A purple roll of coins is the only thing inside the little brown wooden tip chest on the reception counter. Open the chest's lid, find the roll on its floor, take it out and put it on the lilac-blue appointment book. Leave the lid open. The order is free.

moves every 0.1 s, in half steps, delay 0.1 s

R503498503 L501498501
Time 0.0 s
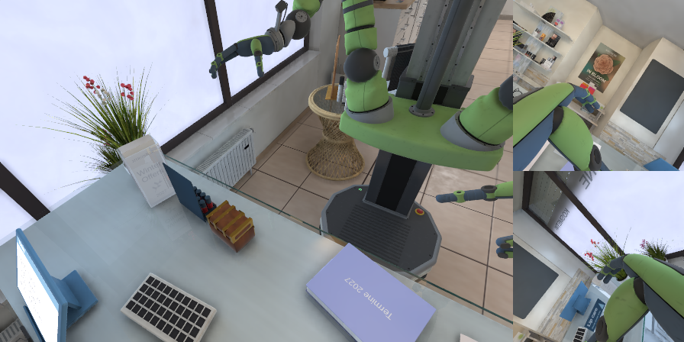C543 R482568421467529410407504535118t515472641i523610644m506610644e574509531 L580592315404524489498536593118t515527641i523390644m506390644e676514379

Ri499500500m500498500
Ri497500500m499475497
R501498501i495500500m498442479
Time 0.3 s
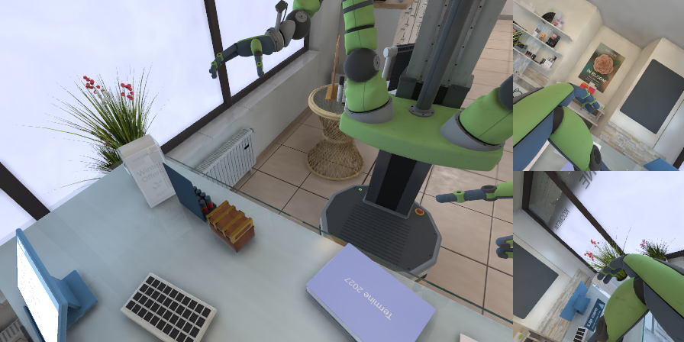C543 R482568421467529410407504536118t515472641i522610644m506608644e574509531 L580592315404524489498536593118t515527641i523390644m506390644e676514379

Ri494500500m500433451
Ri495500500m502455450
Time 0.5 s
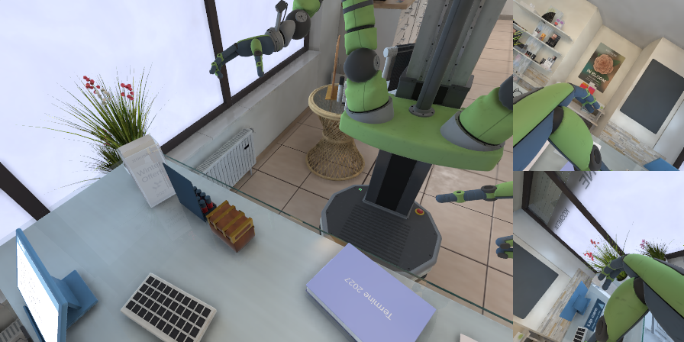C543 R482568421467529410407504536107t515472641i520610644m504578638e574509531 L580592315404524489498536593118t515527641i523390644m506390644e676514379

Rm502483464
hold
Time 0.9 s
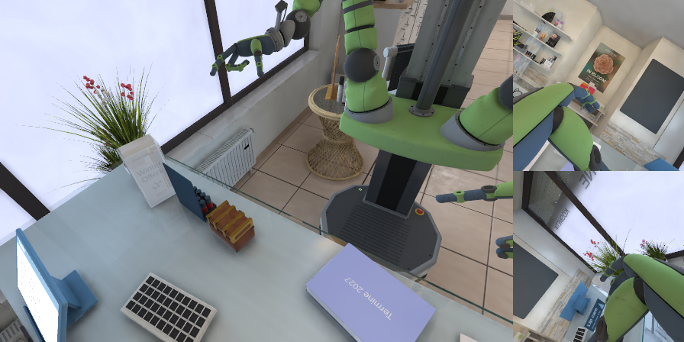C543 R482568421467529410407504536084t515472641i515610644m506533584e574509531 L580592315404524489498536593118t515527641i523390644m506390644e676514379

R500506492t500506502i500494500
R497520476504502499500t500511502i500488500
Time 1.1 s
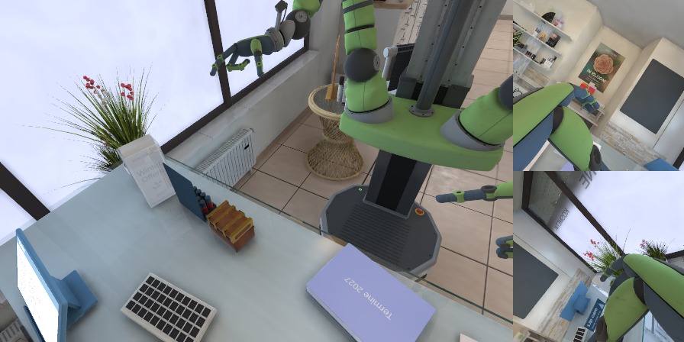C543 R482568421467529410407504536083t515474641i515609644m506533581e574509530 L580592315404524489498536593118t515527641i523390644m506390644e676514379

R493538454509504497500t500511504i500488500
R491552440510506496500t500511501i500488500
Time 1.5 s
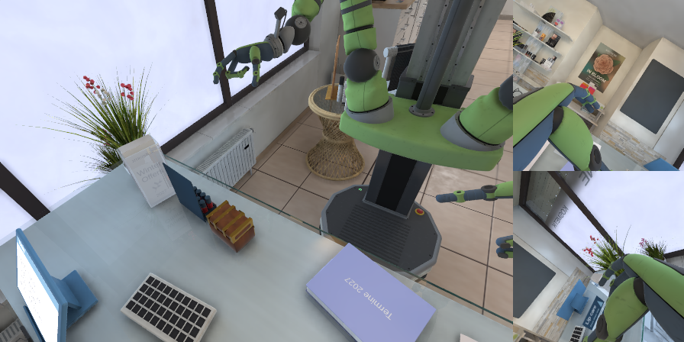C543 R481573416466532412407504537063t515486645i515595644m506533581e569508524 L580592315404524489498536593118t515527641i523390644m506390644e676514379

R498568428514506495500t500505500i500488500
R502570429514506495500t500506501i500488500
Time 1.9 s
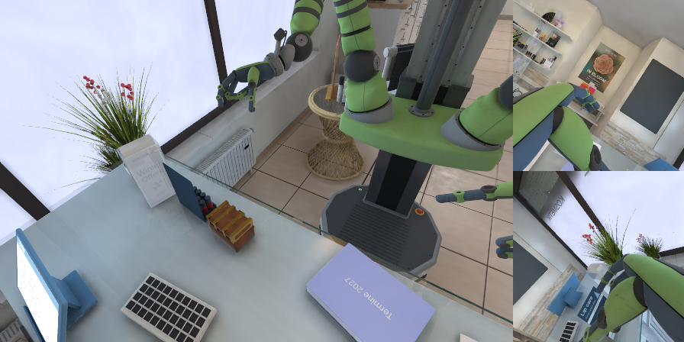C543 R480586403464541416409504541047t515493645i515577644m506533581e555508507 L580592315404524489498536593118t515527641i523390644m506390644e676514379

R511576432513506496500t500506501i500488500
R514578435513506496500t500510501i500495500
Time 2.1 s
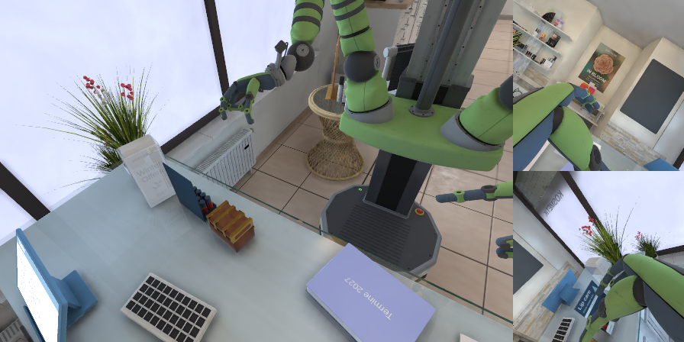C543 R480592398463544418409503542038t515498645i515569644m506533581e550510499 L580592315404524489498536593118t515527641i523390644m506390644e676514379

R513578438513506496500t500512501i500496500
R516580438510506496500t499511501
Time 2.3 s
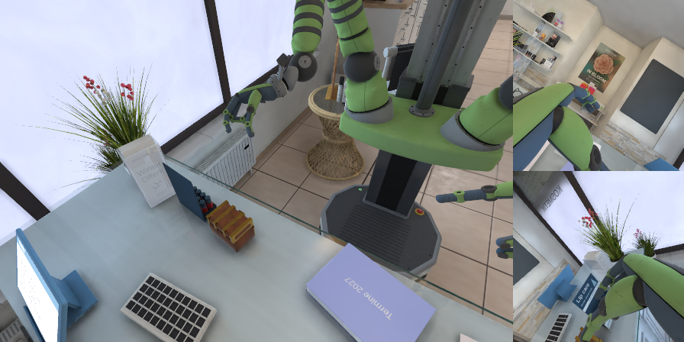C543 R481598393462547420410503544031t516503645i515565644m506534580e546511492 L580592315404524489498536593118t515527641i523390644m506390644e676514379

R518580440510506496500t499512501
R519582441510506496500t499502500i500496499
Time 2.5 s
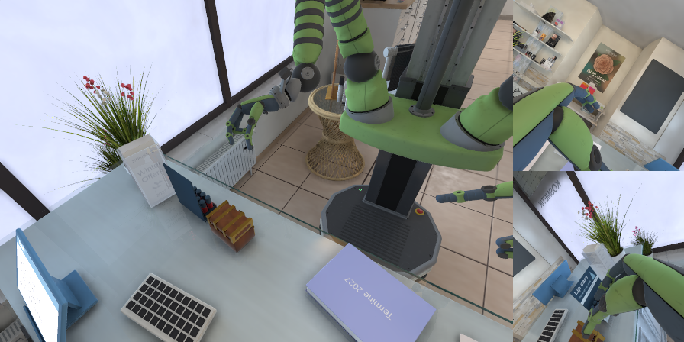C543 R482605388462550422411502545024t516510646i515564644m506534580e543514484 L580592315404524489498536593118t515527641i523390644m506390644e676514379

R518582443510506496500t499502501i500496499m501499497
R519582444510506496500t499504500i500501500m500499501
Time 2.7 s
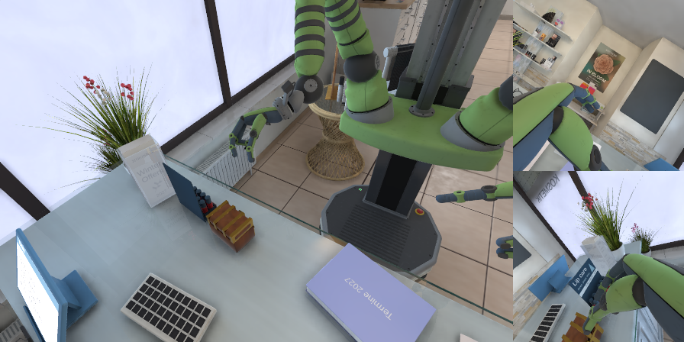C543 R484612383461553424412502547021t516512646i515562643m506534580e540517476 L580592315404524489498536593118t515527641i523390644m506390644e676514379

R517580445510504496500t499504500m500499501
R517578448510504496500
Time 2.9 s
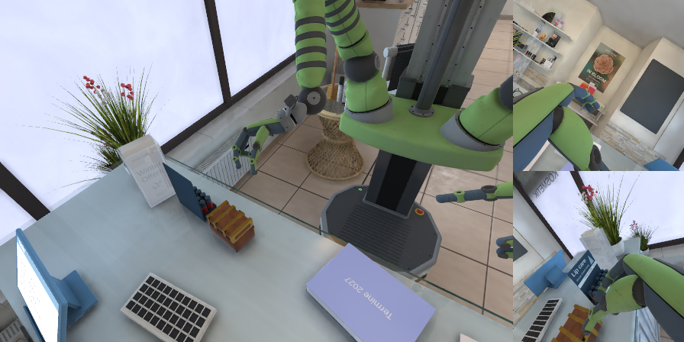C543 R484617380461555426412502548020t516513647i515561643m506534580e538518472 L580592315404524489498536593118t515527641i523390644m506390644e676514379

R516574452509504497500t499504500
R516568458507504499500t499503500i500497499m500499500
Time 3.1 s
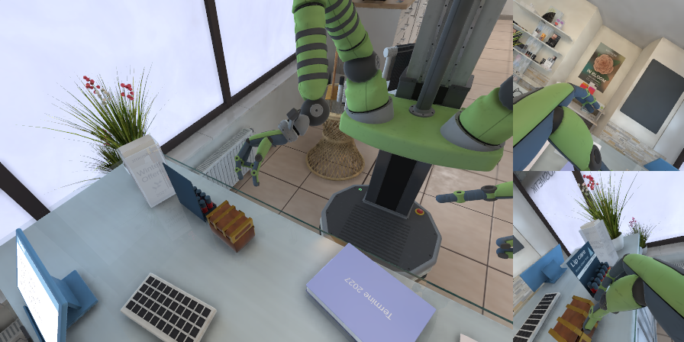C543 R486623376460557428413501549020t516514647i515564644m506535580e537522465 L580592315404524489498536593118t515527641i523390644m506390644e676514379

R513560464507502499500t499503500i500496499m501499497
R512550469504502499500t499500500i500501500m500499501
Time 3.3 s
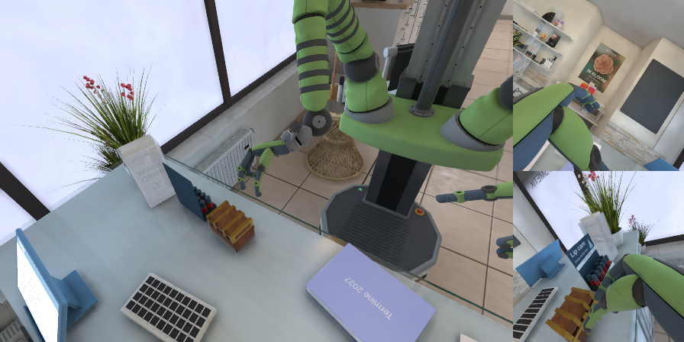C543 R487629372460559430413501550019t516515647i515563643m506535580e535526459 L580592315404524489498536593118t515527641i523390644m506390644e677514379

R509540475504502499500t499504500i500499500m500499500
R509532481t499503500i500502501m500499501
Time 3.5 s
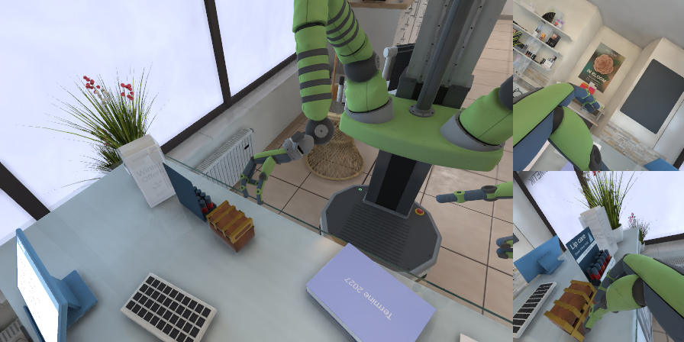C543 R488635369460560431414500551018t516515647i515562643m506535580e534530452 L580592315404524489498536593118t515527641i523390644m506390644e677514379

R506522486i500499500
Rt499503500i500498499m501499497
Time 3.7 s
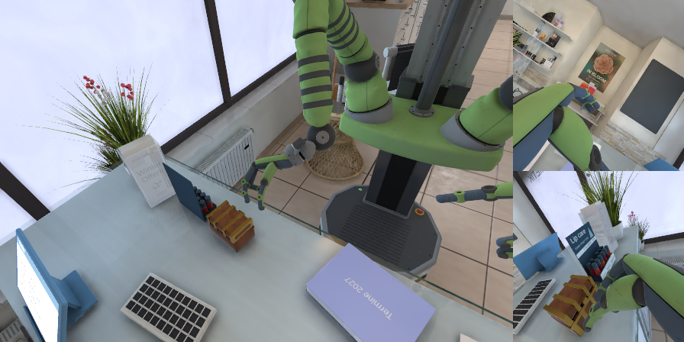C543 R488637367459561432414500551017t516517647i515562644m506535580e534531450 L580592315404524489498536593118t515527641i523390644m506390644e677514379

R501504499t499502500i500501500m500499501
Rm500499501
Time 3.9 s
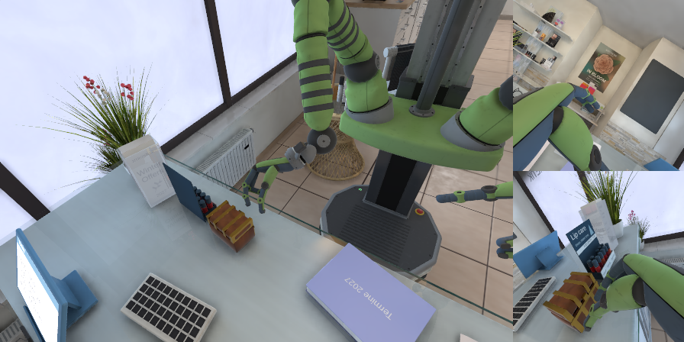C543 R489638366459561432414500551015t516517647i515561643m506535579e534532449 L580592315404524489498536593118t515527641i523390644m506390644e677514379

hold
hold
hold
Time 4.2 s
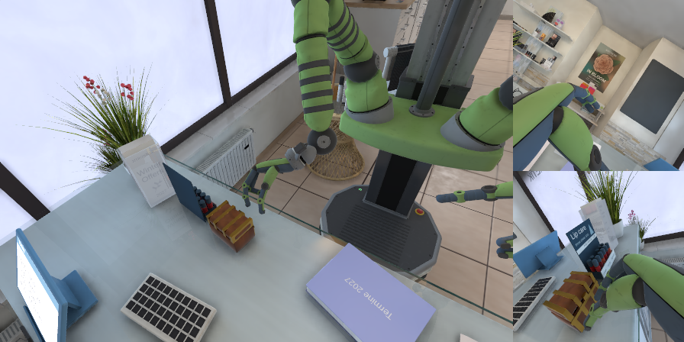C543 R489639366459561432414500551016t516517647i515563644m506535580e534532449 L580592315404524489498536593118t515527641i523390644m506390644e677514379

hold
R501498504
R501496504
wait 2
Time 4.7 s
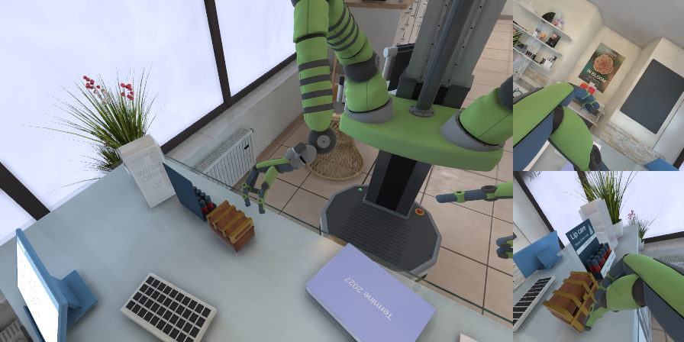C543 R489638367459561432414500551016t516517647i515563644m506535580e534532449 L580592315404524489498536593118t515527641i523390644m506390644e677514379

hold
R496510493
R489520485
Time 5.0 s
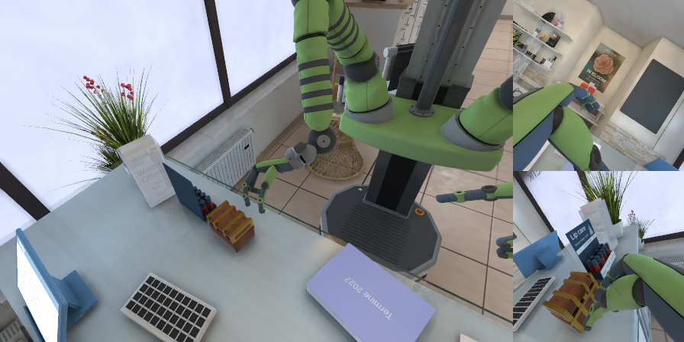C543 R489638367459561432414500551016t516517647i515563644m506535580e534532449 L580592315404524489498536593118t515527641i523390644m506390644e677514379

R484526480
R484526480
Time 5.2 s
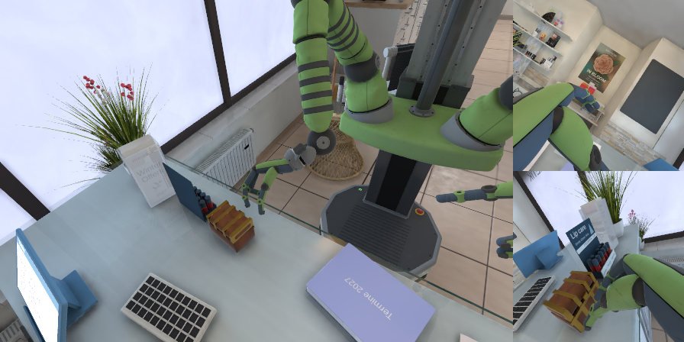C543 R488640365459561432414500551016t516517647i515563644m506535580e533534447 L580592315404524489498536593118t515527641i523390644m506390644e677514379

R485516481
R488510484
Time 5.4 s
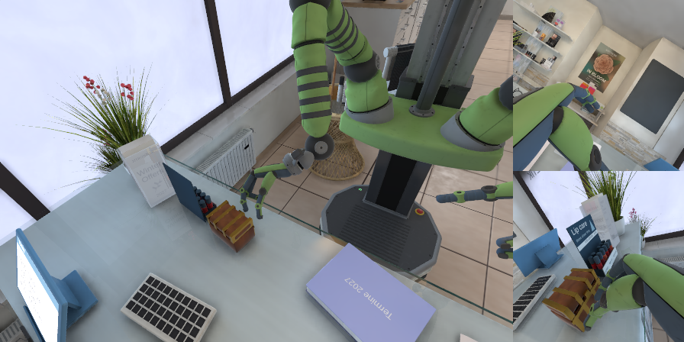C543 R486642363459561432414500551016t516517647i515563644m506535580e532536446 L580592315404524489498536593118t515527641i523390644m506390644e677514379

R489502488
R493500493
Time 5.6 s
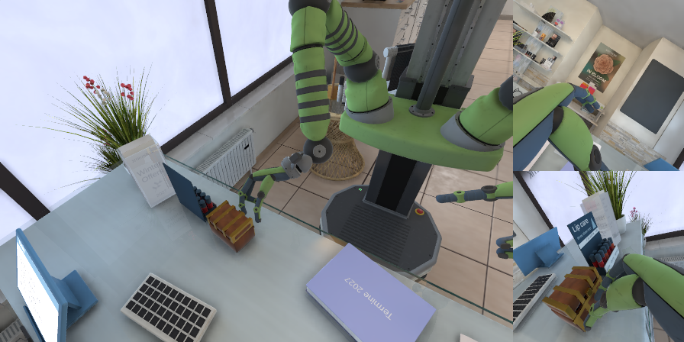C543 R485643362459561432414500551016t516517647i515563644m506535580e532537445 L580592315404524489498536593118t515527641i523390644m506390644e677514379

R496494496
R499488499
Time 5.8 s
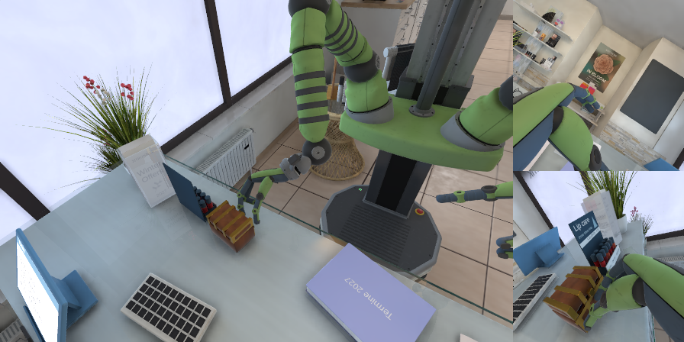C543 R485643361459561432414500551016t516517647i515563644m506535580e532537445 L580592315404524489498536593118t515527641i523390644m506390644e677514379

R500480500
R500472500
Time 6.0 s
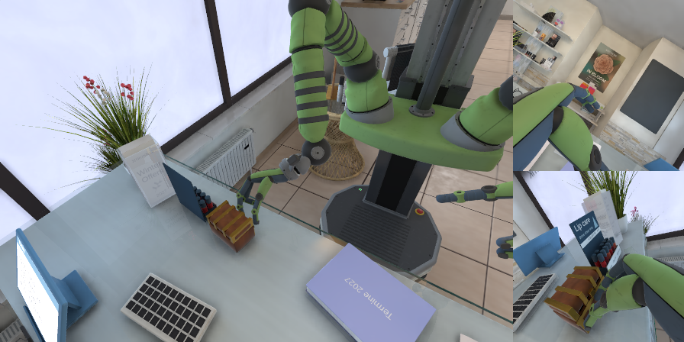C543 R484643361459561432414500551016t516517647i515563644m506535580e532536445 L580592315404524489498536593118t515527641i523390644m506390644e677514379

R497468497
R495466494
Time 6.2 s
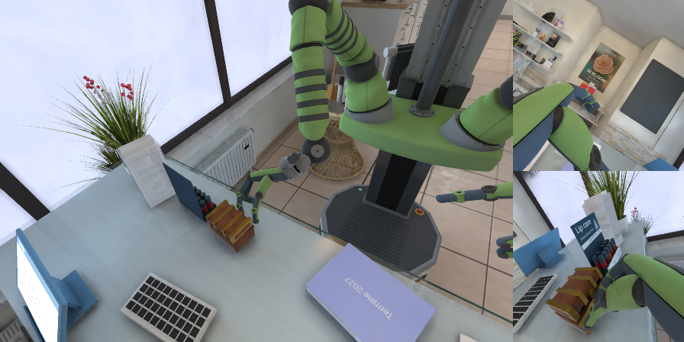C543 R484641361459561432414500551016t516517647i515563644m506535580e532536446 L580592315404524489498536593118t515527641i523390644m506390644e677514379

R492464491
R488464487
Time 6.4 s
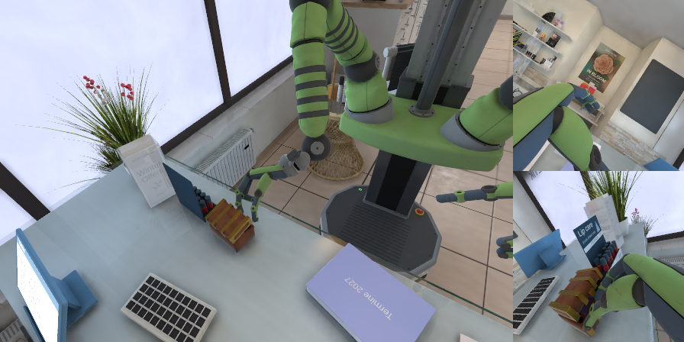C543 R484638360459561432414500551016t516517647i515563644m506535580e533534447 L580592315404524489498536593118t515527641i523390644m506390644e677514379

R481458482501494499500
R474454478504488499500
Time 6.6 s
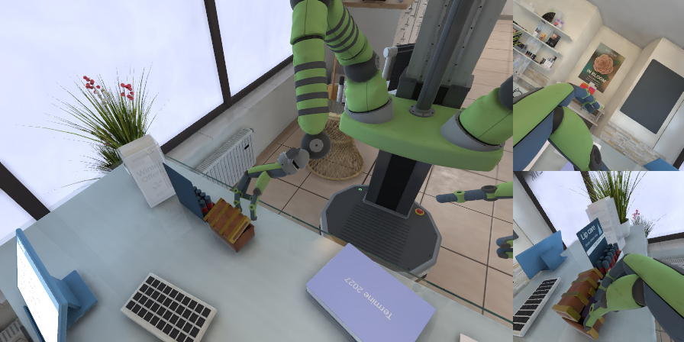C543 R483635359460561432414500551016t516517647i515563644m506535580e533533448 L580592315404524489498536593118t515527641i523390644m506390644e677514379

R467454476507480496500i499500501
R464456473510474496500
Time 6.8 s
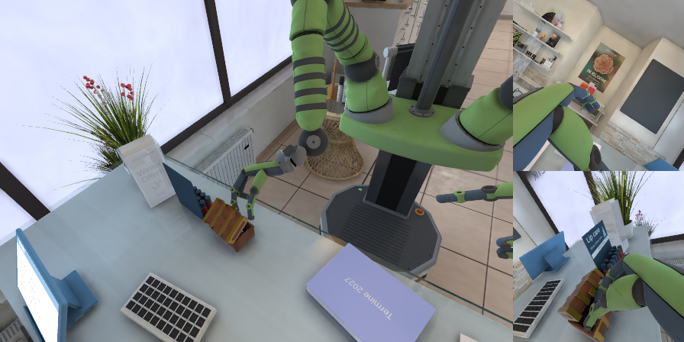C543 R481632357462562432412500548016t516517647i515563644m506535580e533532450 L580592315404524489498536593118t515527641i523390644m506390644e677514379

R463464472510472496500
R466470472510472496500
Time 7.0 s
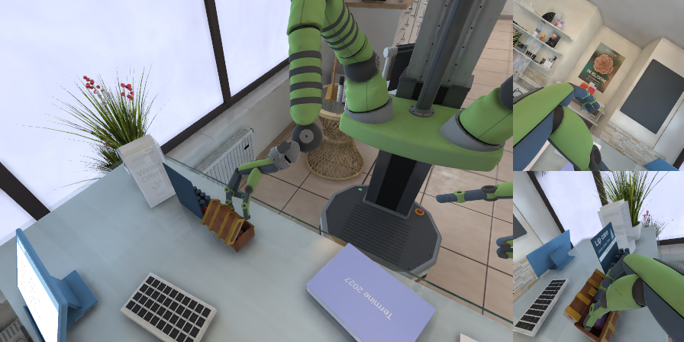C543 R479630356466564431410500544017t516517647i515564644m506535580e533531451 L580592315404524489498536593118t515527641i523390644m506390644e677514379

R467478473512474495500i501500499
R468480475513474496500
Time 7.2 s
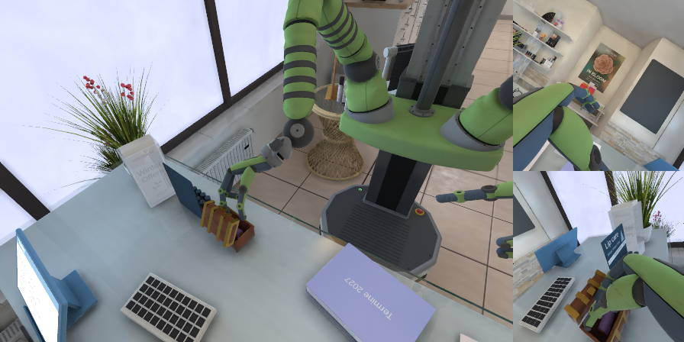C543 R476627352474567431406500535017t516517647i515564645m506535580e532530454 L580592315404524489498536593118t515527641i523390644m506390644e677514379

R472484479514474495500
R479488484516474496500
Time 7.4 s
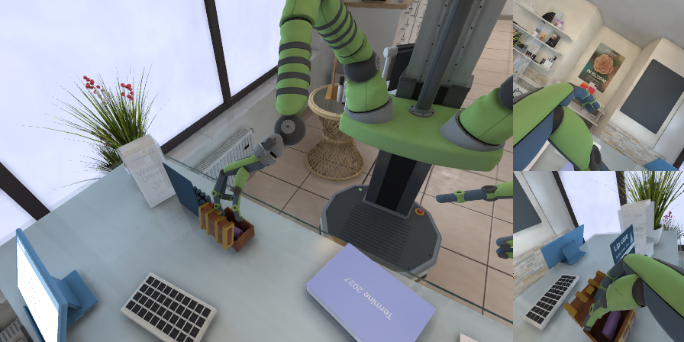C543 R473626350480570432404500528017t516517647i515564644m506535580e532530455 L580592315404524489498536593118t515527641i523390644m506390644e677514379

R486492494517474498500
R490496501520474501500
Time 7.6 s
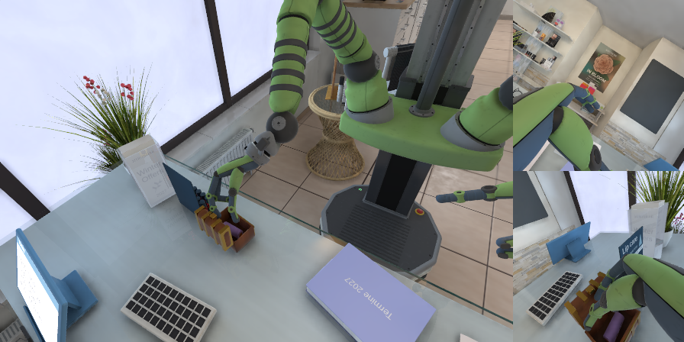C543 R472625349484573433403500523017t516517647i515564644m506535580e531531455 L580592315404524489498536593118t515527641i523390644m506390644e677514379

R493500507524472505500
R496504507528472509500
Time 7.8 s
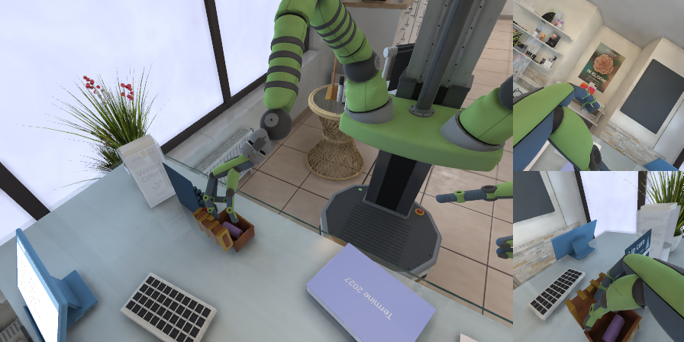C543 R471625349490577437401499514017t516517647i515564644m506535580e531530456 L580592315404524489498536593118t515527641i523390644m506390644e677514379

R498506507531472512500
R501508510533472515500
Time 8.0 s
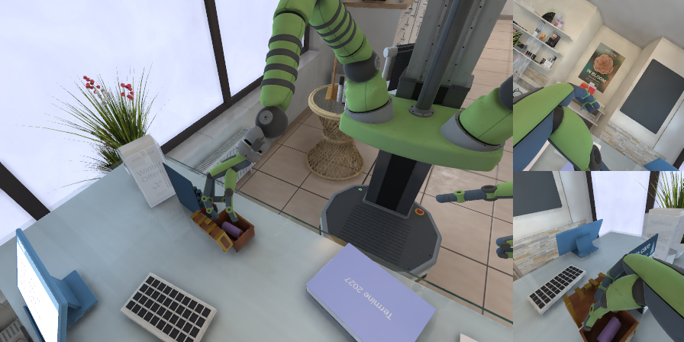C543 R471626350492581442400495506017t516517647i515564644m506535580e531530455 L580592315404524489498536593118t515527641i523390644m506390644e677514379

R502510511535470517500
R504510510536470518500
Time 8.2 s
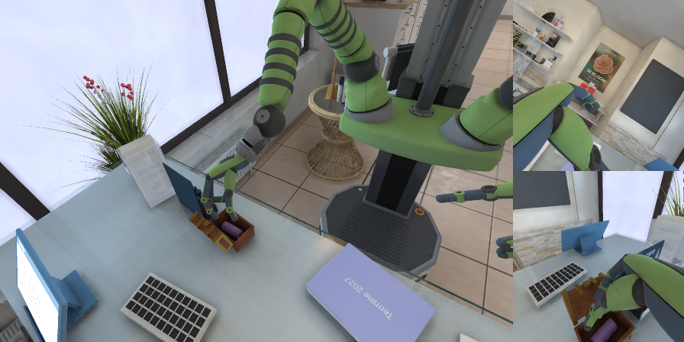C543 R471627351493585448400492500017t516517647i515564644m506535580e532530455 L580592315404524489498536593118t515527641i523390644m506390644e677514379

R504512510536470518500
R504512510533472518500
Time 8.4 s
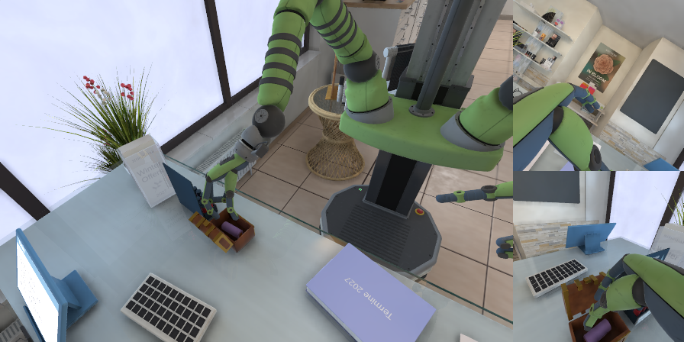C543 R471628352493590457402487489017t516517647i515564644m506535580e532530454 L580592315404524489498536593118t515527641i523390644m506390644e677514379

R504512510532474517500
R505508509528478515500
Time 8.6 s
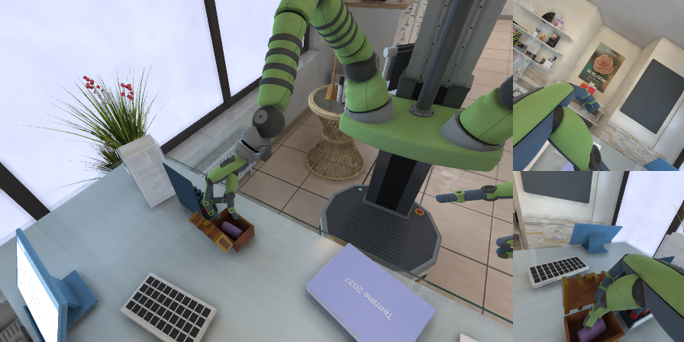C543 R471630353491593465404483480017t516517647i515564644m506535580e533530453 L580592315404524489498536593118t515527641i523390644m506390644e677514379

R504506507519484509500
hold
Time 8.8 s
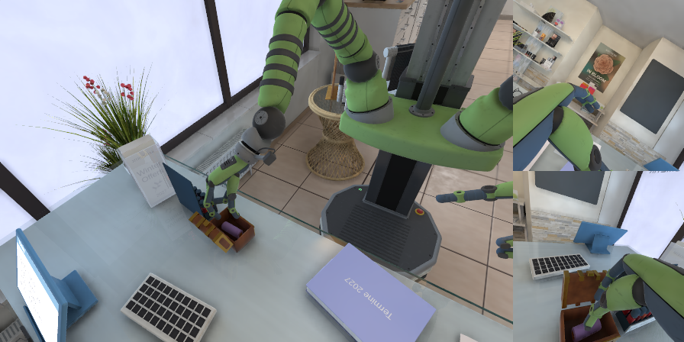C543 R471631354489595472406481473017t516517647i515564644m506535580e533531452 L580592315404524489498536593118t515527641i523390644m506390644e677514379

hold
hold
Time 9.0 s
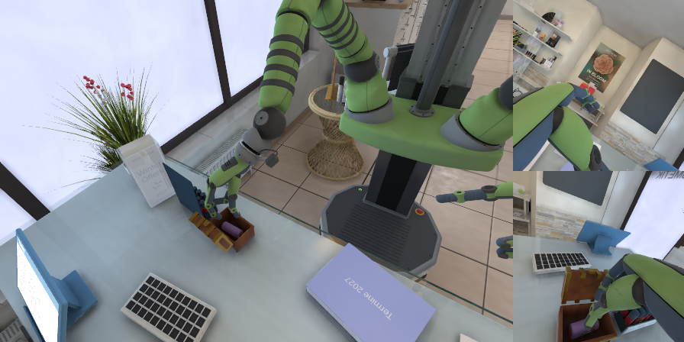C543 R471631355489596474407481470017t516517647i515564644m506535580e533531452 L580592315404524489498536593118t515527641i523390644m506390644e677514379

hold
hold
R501510501500498503500i500499500
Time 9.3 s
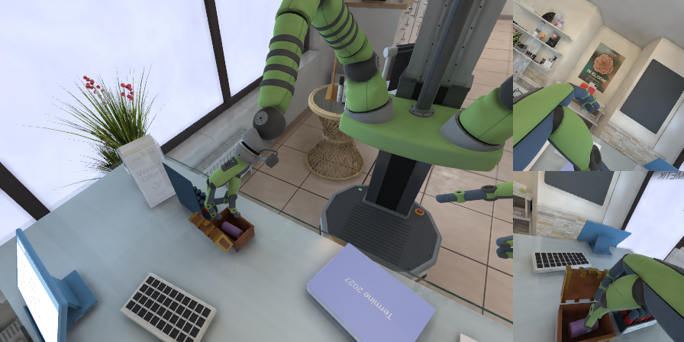C543 R471631355489596475407481469017t516517647i515564644m506535580e533531452 L580592315404524489498536593118t515527641i523390644m506390644e677514379

R501522501501494504500t499504500i500497499m501499498
R501536501504492504500t499501500i499500500m500499501
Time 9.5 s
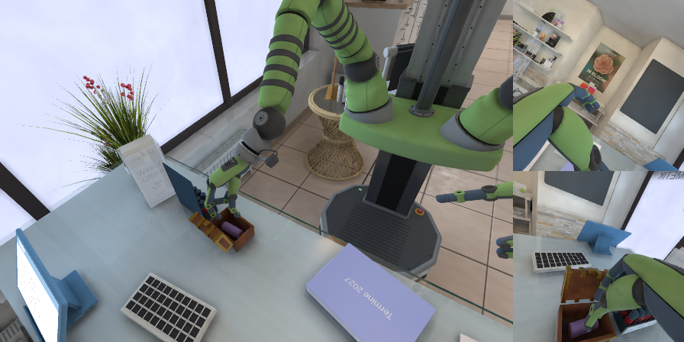C543 R471632355488596475407480469016t516517647i515563644m506535580e533531452 L580592315404524489498536593118t515527641i523390644m506390644e677514379

R501544501506490503500t499504500i500498499m500499499
R503548503504488502500t498501500i500500501m500498501
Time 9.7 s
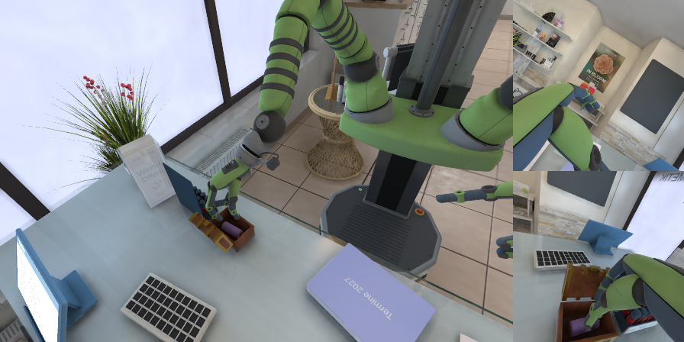C543 R471635355488596475408480467015t517518647i515562643m506535580e532532451 L580592315404524489498536593118t515527641i523390644m506390644e677514379

R505548506501488501500t498503500i500498500m500498500
R505546506t499503500i500498500m501499497e479522495
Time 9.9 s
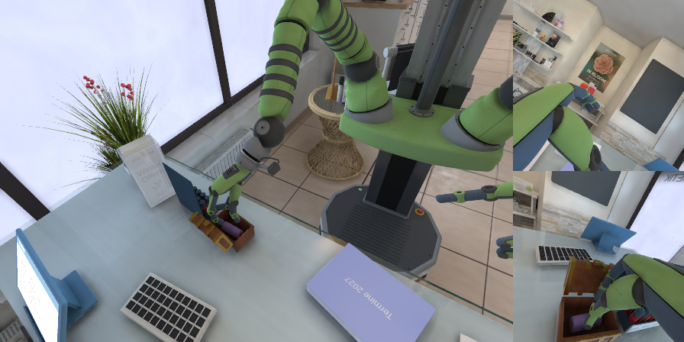C543 R471639355488596476409480464014t516519647i515562644m506535580e531534450 L580592315404524489498536593118t515527641i523390644m506390644e677514379

R505540506500494500500t499501500i500499500m500499501
R504528504500502500500i500501501
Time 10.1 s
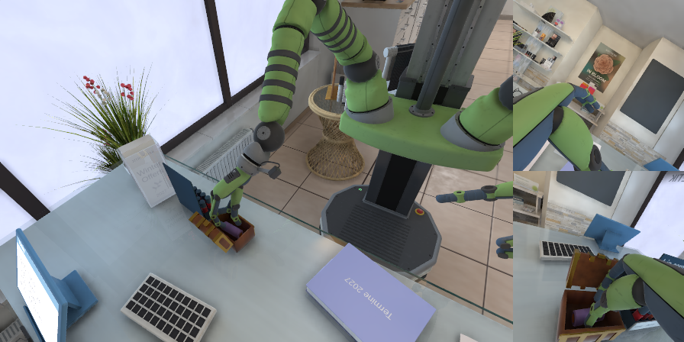C543 R472643355488596476410480461012t516520647i515561643m506535579e529536449 L580592315404524489498536593118t515527641i523390644m506390644e677514379

R504516502500508500500
R503508500500520497500
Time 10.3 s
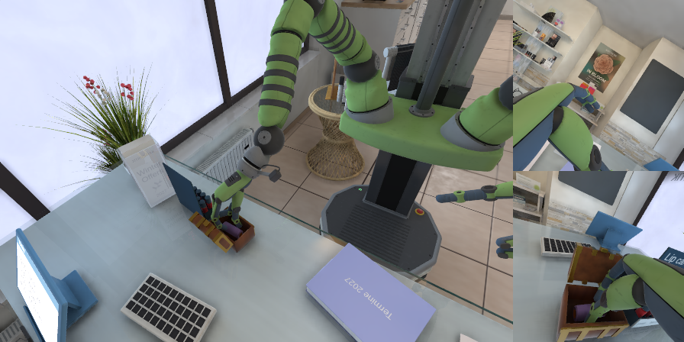C543 R472645356488596476410480461013t516519647i515561644m506534580e529536449 L580592315404524489498536593118t515527641i523390644m506390644e677514379

R503506500502530496500
R501506499502540496500t498501500
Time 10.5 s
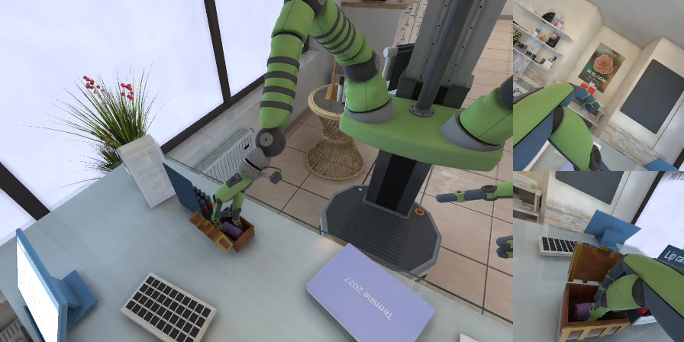C543 R472645355487596477408480466013t516519647i515561644m506534580e530537447 L580592315404524489498536593118t515527641i523390644m506390644e677514379

R501506499503546494500i500501500
R501506499502550493500t498501499m500499502
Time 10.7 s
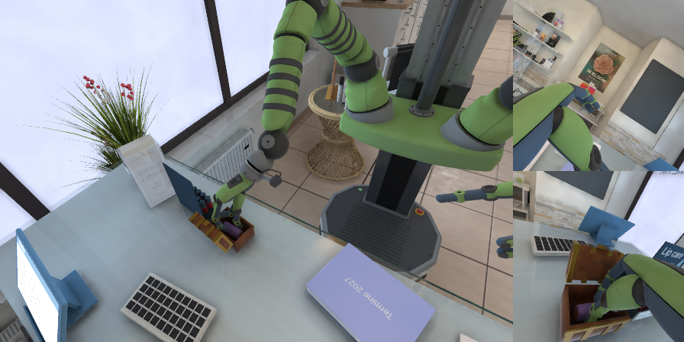C543 R472646355486597478405481476014t515519647i516561644m506534580e531538444 L580592315404524489498536593118t515527641i523390644m506390644e676514379

R500506500502550493500t499502499
R501506501502550493500i499501499
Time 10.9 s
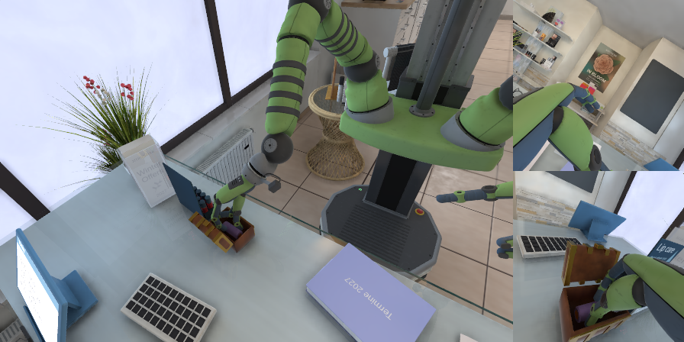C543 R472646355485597480402482489014t515519647i516562644m506534580e532539441 L580592315404524489498536593118t515527641i523390644m506390644e676514379

R503504500502548493500t499502499
R504504502500550494500
